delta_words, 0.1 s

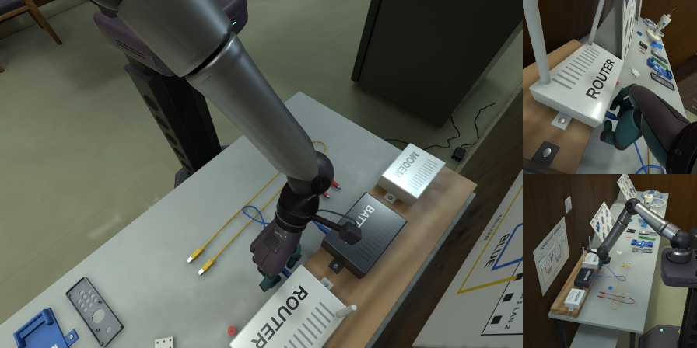R 5 572 116, 12 99 -12, -72 0 -69, 11, tips 17 28 107, 18 65 107, 7 44 68, -10 41 60, -22 41 54. Base. Camera 621, -6 85 53, 100 7 0

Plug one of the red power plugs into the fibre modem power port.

R left 1 up 6 away 2 tipaway 0 close 1t501500499i500500500m500500506r500500503l501498503 B500500500
